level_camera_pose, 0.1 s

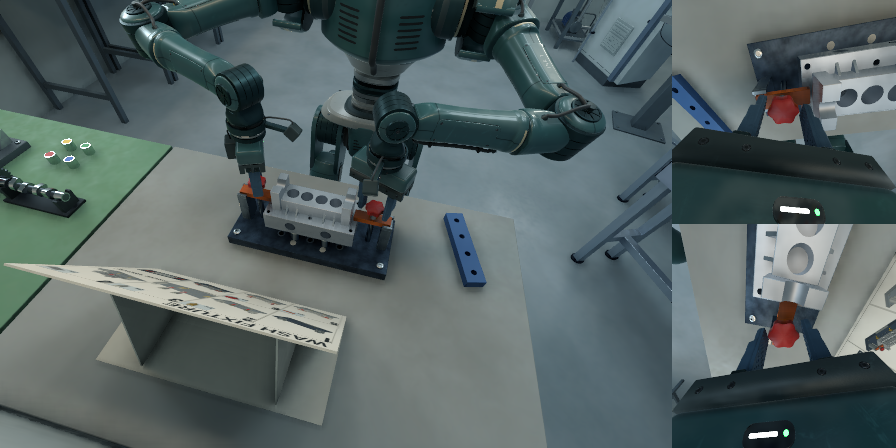R -142 478 490, 0 100 -1, 19 -1 -98, 47. L 107 479 429, 1 100 0, -81 1 58, 47. Base. Camera 618, 4 78 62, 100 -6 0
R465619372500600499519499402047 L527620357501600500419501558047 B500500500

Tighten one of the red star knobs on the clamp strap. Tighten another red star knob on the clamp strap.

R465619373500600498564499423047 L527620357501600500401501512047
